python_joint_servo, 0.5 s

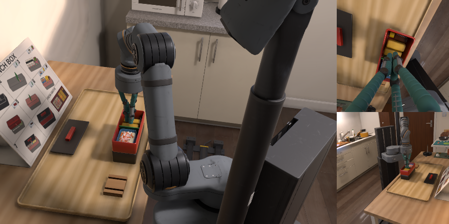R joints -51 81 21 96 -20 74 123, 473 -57 929, 1 0 -100, 10 -100 0, 4. Torso joints 667. Base. Camera -215 601 1672, 50 -63 -59, -75 -66 7
arm.servo_j([-0.891, 1.415, 0.372, 1.671, -0.351, 1.288, 2.155])
arm.gripper.move(0.004)
torso.move(0.667)
base.move(0.000, 0.000, 0.000)

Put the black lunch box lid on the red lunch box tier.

arm.servo_j([-0.903, 1.423, 0.392, 1.690, -0.342, 1.245, 2.177])
arm.gripper.move(0.007)
